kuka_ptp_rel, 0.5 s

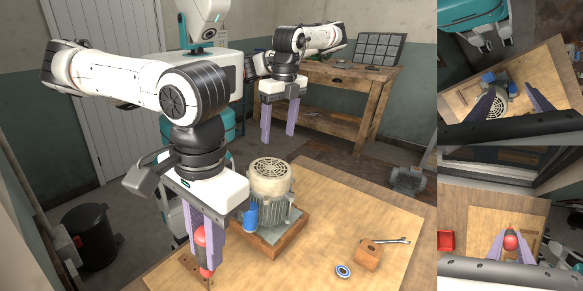R joints 120 31 -124 58 -60 90 99, 583 -299 261, 0 0 -100, -98 -18 0, 29. L joints 116 28 -92 107 115 -93 72, 375 80 270, -1 0 -100, 12 99 0, 81. Torso joints 389. Base. Camera 808 -420 597, -73 49 -49, 57 82 -2

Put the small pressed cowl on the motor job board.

R: PTP_REL {A1 0.06, A2 -0.06, A3 0.00, A4 0.10, A5 -0.01, A6 0.01, A7 0.14}
R: GRIP(0.3)
L: PTP_REL {A1 -2.81, A2 -15.65, A3 -3.27, A4 -19.97, A5 -2.08, A6 2.36, A7 9.11}
L: GRIP(128.0)
